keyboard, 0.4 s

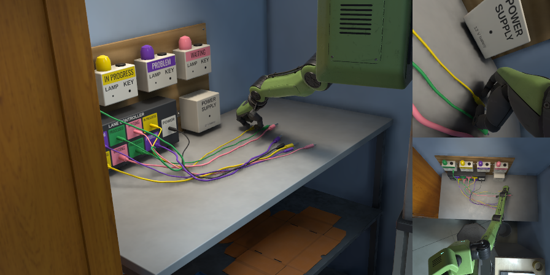R 134 628 1712, 32 89 34, -74 0 68, 10, tips 17 29 106, 18 64 108, 7 43 75, -10 40 66. Base. Camera 1455, -2 36 93, 100 6 0

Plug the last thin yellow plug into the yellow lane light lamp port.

> a1 f6 k1
